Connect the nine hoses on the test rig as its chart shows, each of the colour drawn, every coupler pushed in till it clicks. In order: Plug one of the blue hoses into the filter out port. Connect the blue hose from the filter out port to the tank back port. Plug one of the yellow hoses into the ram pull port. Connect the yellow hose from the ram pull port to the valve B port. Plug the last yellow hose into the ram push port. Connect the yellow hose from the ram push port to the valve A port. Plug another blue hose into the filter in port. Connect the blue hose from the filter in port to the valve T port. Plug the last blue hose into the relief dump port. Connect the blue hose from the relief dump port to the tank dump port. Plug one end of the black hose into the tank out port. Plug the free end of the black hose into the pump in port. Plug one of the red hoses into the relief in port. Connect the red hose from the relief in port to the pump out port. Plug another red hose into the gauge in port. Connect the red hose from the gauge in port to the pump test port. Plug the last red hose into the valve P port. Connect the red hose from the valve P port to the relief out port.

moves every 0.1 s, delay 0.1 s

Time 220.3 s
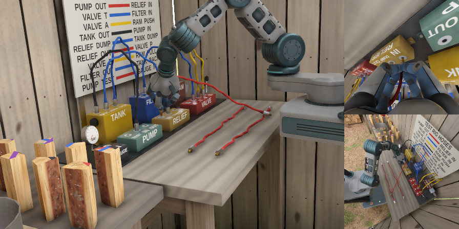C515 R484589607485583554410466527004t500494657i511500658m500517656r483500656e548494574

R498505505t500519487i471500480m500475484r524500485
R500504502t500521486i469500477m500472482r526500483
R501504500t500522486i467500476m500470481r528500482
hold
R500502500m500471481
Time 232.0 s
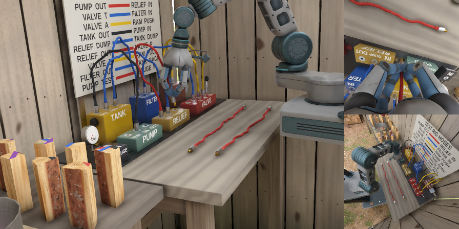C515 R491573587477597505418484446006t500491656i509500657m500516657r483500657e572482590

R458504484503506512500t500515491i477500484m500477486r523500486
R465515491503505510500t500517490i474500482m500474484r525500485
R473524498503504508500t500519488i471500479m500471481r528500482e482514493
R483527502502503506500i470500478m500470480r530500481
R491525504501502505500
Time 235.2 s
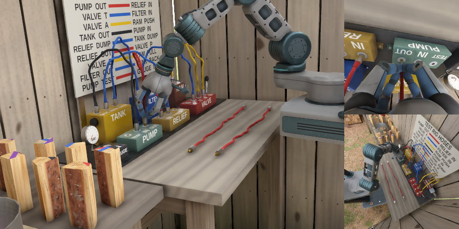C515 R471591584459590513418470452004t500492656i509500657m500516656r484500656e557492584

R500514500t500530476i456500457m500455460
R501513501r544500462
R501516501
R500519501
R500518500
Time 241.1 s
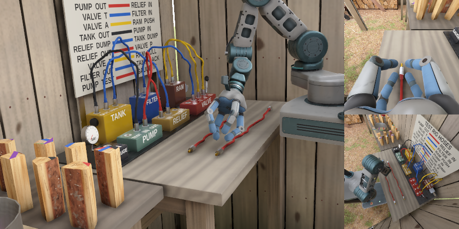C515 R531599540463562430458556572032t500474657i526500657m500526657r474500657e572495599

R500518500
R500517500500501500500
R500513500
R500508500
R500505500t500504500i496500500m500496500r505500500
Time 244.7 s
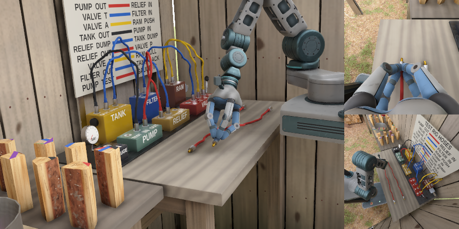C515 R527598539472580447464542583006t500492659i509500660m500517656r483500656e578485590

R466487492525494488500
R467488491525491489500
R468489491524489491500
R469490492523487492500
R470491492523485493500
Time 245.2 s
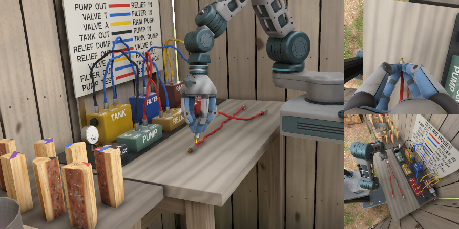C515 R511591536494599484458512590005t500492659i509500660m500517656r484500656e566485575

R470491492524484494500
R471491491524484496500
R472492491524484497500
R472492491524484499500
R472492490523483500500
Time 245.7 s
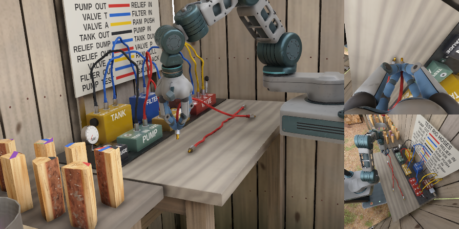C515 R496586533502597525435482574005t500492659i509500660m500517656r484500656e550494550

R470491490521481501500
R467489491519479502500
R462487492514477503500
R458486492509474503500
R454486493505473502500
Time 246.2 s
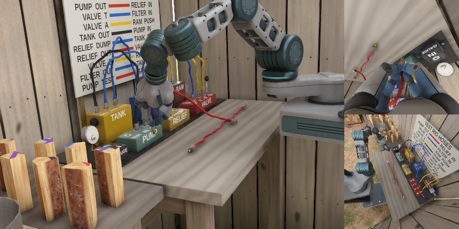C515 R476580528483584552414461534005t500492659i509500660m500517656r484500656e541504519

R452487493503474501500
R453493497501478501500
R457501503501483501500
R466512510500489501500
R474520511500493500500
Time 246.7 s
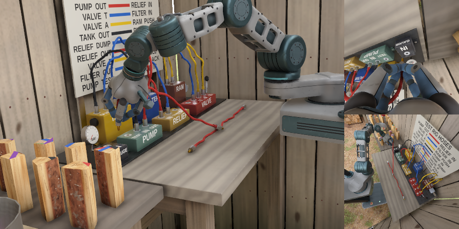C515 R454576527464582545409460501005t500492659i509500660m500517656r484500656e536507520

R483522511
R490520509
R495514506
R498508503
Rt500523485i466500475m500474484r526500484
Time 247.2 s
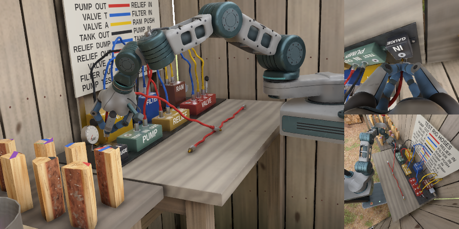C515 R446586531462582543409460496005t500492659i509500660m500517656r484500656e531513523

Rt500519488i471500481m500480489r520500488
hold
Rr521500488
R500500500
hold
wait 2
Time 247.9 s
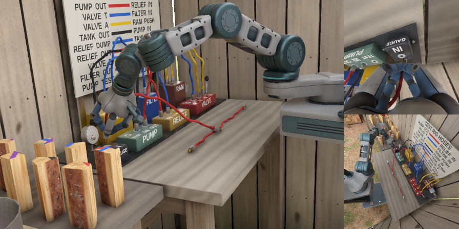C515 R445587531462582543409459496006t500492659i509500660m500517656r483500656e531513523

R500502501501500497500
R500505501501500493500
R499507501
R498506502500500498500
R497504505
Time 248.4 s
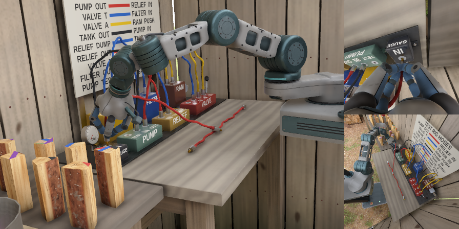C515 R445589532467584543406465495006t500492659i509500660m500517656r483500656e528518521

R497504504t500521488i470500480m500478488r522500487
R498505501t500523486i467500477m500475485r525500485
R500504501t500524484i464500474m500472483r528500482
Rt500525483i463500472m500471481r529500481
hold
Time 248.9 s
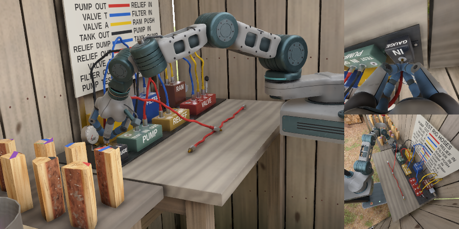C515 R444591532467584543406465495005t500492659i509500660m500517656r484500656e527519521

R500502500
hold
hold
hold
hold
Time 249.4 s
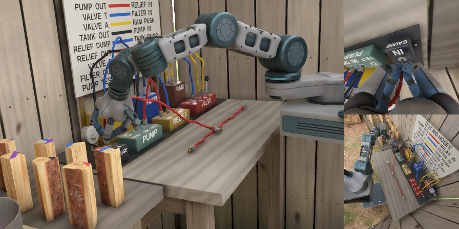C515 R444591532467584543406465495005t500493659i509500660m500517656r484500656e527519522

R500506500t500533475i453500457m500460469r540500468
R501510500t500536471i449500451m500457464r544500463
R501512499t500536470i449500449m500456462r544500461
R501512499r544500462
R501515499
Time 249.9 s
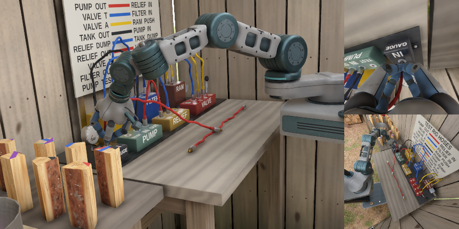C515 R444593532466583544407464495003t500493658i509500660m500516656r485500656e527519522

R501517500m500457463
R501517500r543500462
R501519500r541500463
hold
Rm500459465
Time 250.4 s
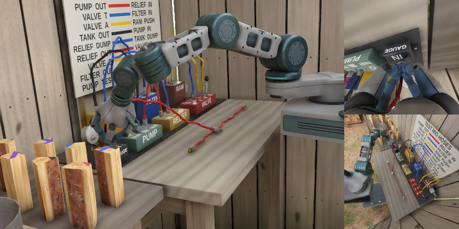C515 R445594532464582544408462496001t500494658i509500660m500514655r486500655e528520521

hold
hold
R500511501t500531475i453500455m500463469r538500468
R500503501t500512488i475500478m500479486r521500485
R500502501t500488499i505500495m500502500r497500500
Rt500481500i517500498m500512503r488500502
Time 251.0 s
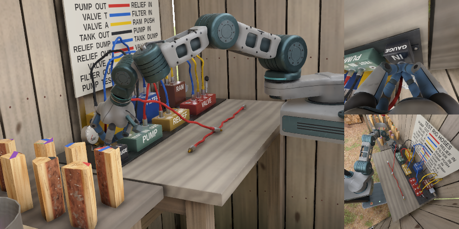C515 R445594532466583544407464495003t500492657i509500658m500514655r486500655e528520521

Rm500513503r486500503
Rm500514503r486500503
Ri506500501m500506501
Rm500501500r499500500
Rm500498500r502500500
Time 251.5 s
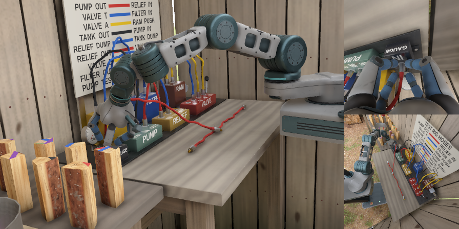C515 R445595532467584544406465495035t500474657i525500657m500528657r471500658e527520521

R502497498500499500500r503500500
R504491495500498500500
R509483491500495500500
R517476488500490500500r501500500
R526471492500485500500e529456523
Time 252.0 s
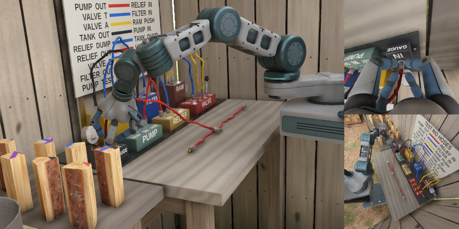C515 R447590529464584542407465490033t500474657i526500657m500526657r473500658e530516522

R535472501500480500500
R542476511499477499500
R547480519499476498500
R550484523498475496500
R549485524498476493500
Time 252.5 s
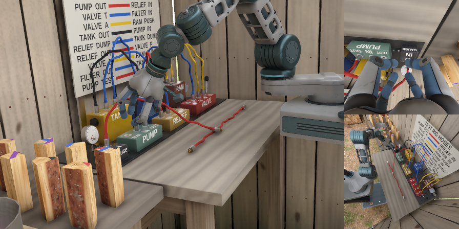C515 R467577532451584525418465455033t500474657i526500657m500526657r474500658e550490542

R546485524497477490500
R543485522497478486500
R542486522498478482500
R541486522499478481500
R538489523501479480500
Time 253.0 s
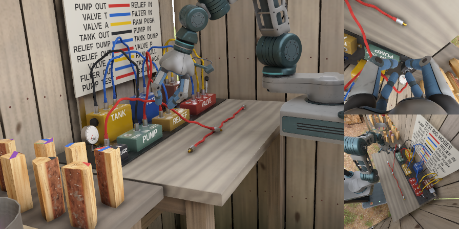C515 R494569545468595502439481423033t500474657i526500657m500526657r474500658e573477572

R535495525502479480500
R530503528503479481500
R527512533505480481500
R525518537507482481500
R524522538508486481500
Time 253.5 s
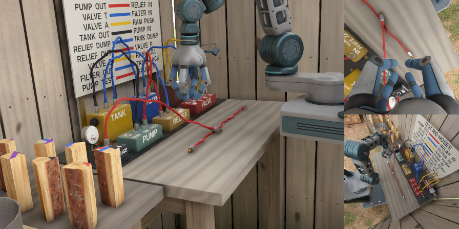C515 R510571558498600502465501406033t500474657i526500657m500526657r474500658e575477578

R525524540509491481500
R526524541510495481500
R525525540510498481500
R524526538510500482500
R520526532509501484500
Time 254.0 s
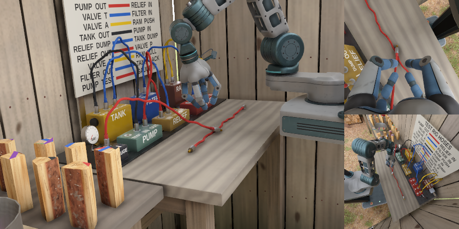C515 R524584580530593519482525405033t500474657i526500657m500526657r474500658e564482578

R514525522508500488500
R508524513506500491500
R503522505504500494500
R501518501503500497500
R500512500
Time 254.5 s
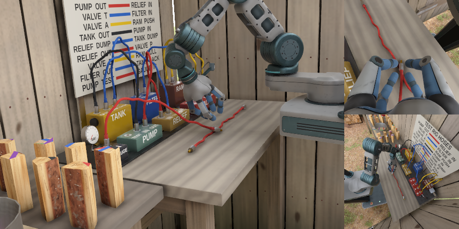C515 R529596589547584528487538408033t500474657i526500657m500526657r474500658e550490575

R500506500501500500500
hold
R499501500
hold
hold
hold
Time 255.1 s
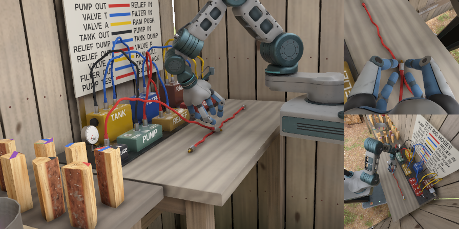C515 R529598589547583529487539409033t500474657i526500657m500526657r474500658e547492574

R500504500
R500508500
R499514499499499500500
R499517499499499501500
R500515500
R501511500
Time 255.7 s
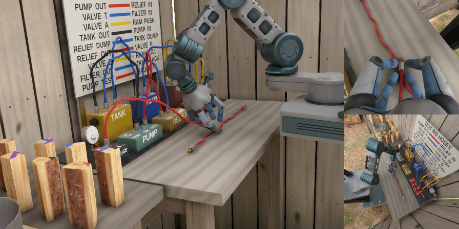C515 R529604589547584529488539409033t500474657i526500657m500526657r474500658e544495573

R500506500
hold
hold
Rt500505500i495500500m500495500r505500500
hold
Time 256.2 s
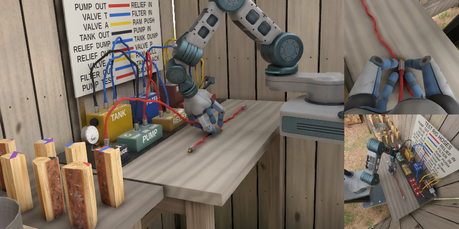C515 R529607589546584529488539409033t500474657i526500657m500526657r474500658e543496573

Rt500505500i495500500m500495500r505500500
Rt500505500i495500500m500495500r505500500
Rt500505500i495500500m500495500r505500500
Rt500505500i495500500m500495500r505500500
Rt500505500i495500500m500499500r501500500
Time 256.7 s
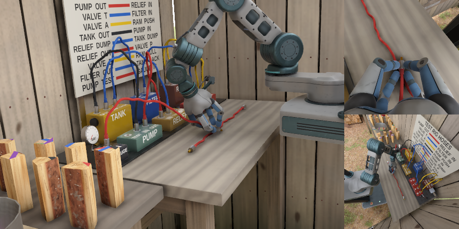C515 R529607589546584529488539409019t500482658i519500658m500519658r481500658e543496573

Rt500505500i495500500
Rt500505500i495500500
Rt500505500i495500500m500500499
Rt500501500i495500500
Rt500504498i494500497m500493497r507500497
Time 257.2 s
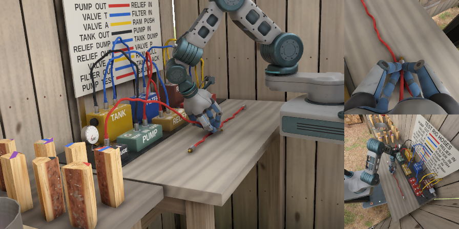C515 R529607589546584529488539409012t500488658i512500658m500520658r481500658e543496573

Rt500512493i483500489m500480490r520500490
Rt500519487i473500480m500470482r530500481
Rt500521486i469500477m500467479r533500478
Ri471500479
hold
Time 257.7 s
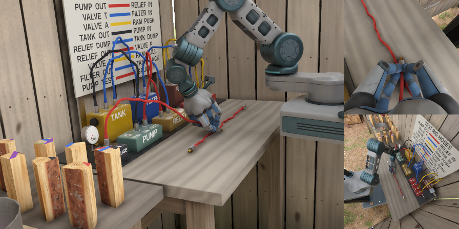C515 R529607589546584529488539409006t500492656i509500656m500517657r484500657e543496573

Rm500469480r531500479
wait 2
R500494500499499501500
R499487500498499502500
R497476498497500505500t500516490i475500483m500472483r528500482
R492469495495501508500t500513493i480500487m500478487r523500486
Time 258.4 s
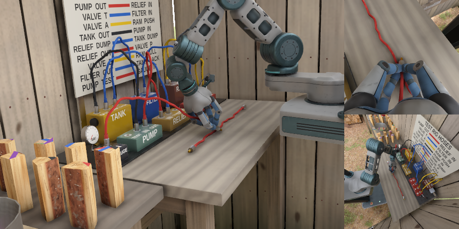C515 R529604588545585529488537408005t500492655i509500656m500516657r484500657e545494574

R483465489492500512500t500514492i479500486m500476486r524500485
R475465484490500515500t500516491i476500484m500473484r527500483
R467468479489502517500t500518489i473500481m500470481r530500480
R462472477489504517500t500519488i472500480m500469480r531500479
R460474476490508518500
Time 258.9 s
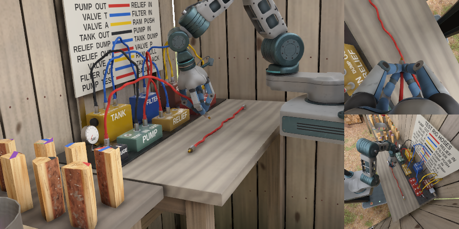C515 R516586580521597513479517404005t500492656i509500656m500516657r484500657e562482580

R461475476490511518500
R462475476491515518500
R462476476492519519500
R463477476493520519500
R464477476495520519500
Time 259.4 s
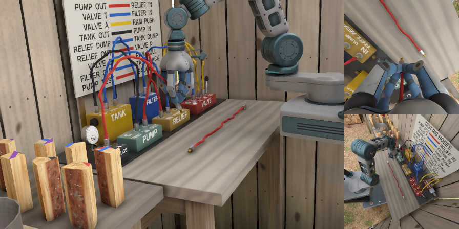C515 R496574568492600497456494410005t500492656i509500656m500516657r484500657e567480581

R463477476497521519500t500516490i475500483m500472483r528500482
R462479476498521517500t500517489i473500481m500471481r530500480
R463488480499521513500t500518488i472500480m500469480r531500479e487504482
R464499486501522509500e477509478
R467515495501522505500
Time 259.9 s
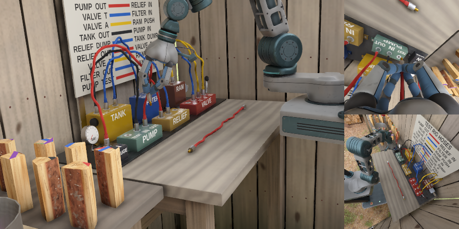C515 R476563555462593501431472433005t500492656i509500656m500516657r484500657e566479574

R470529502501522503500
R475537508501520501500
R480538510501516501500
R486533508500511501500
R492525505500507500500
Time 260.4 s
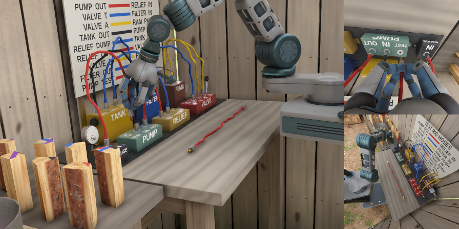C515 R461577556461591516413469462005t500492656i509500656m500516657r484500657e549488563

R496516503
R499509501500501500500t500516490i475500483m500472483r528500482
R500504501t500512493i480500487m500478487r523500487
hold
hold
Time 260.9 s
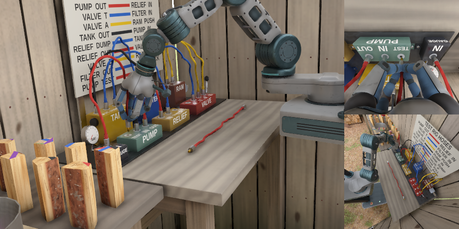C515 R459585558462591519411469468005t500492656i509500656m500516657r484500657e544492561

Rt500513493
hold
hold
R500504501502500500500
R500507501503500500500
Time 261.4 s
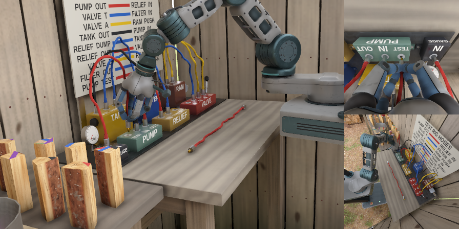C515 R459585558462591519411469467006t500491656i509500656m500517657r484500657e544492561

R498507501
R496505502501500500500
R495505503
R496505502
R498505500
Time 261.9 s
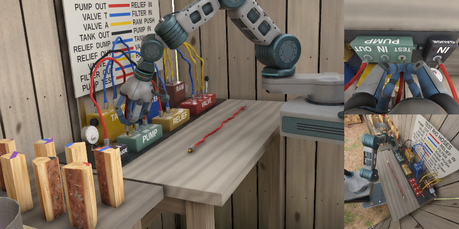C515 R457589559462590522411470467006t500491656i509500656m500517657r484500657e541494559

R500504500
R501503500
Rt500515491i477500485m500475485r526500484
Rt500517489i474500482m500472482r529500481
Rt500519488i472500480m500469480r531500479
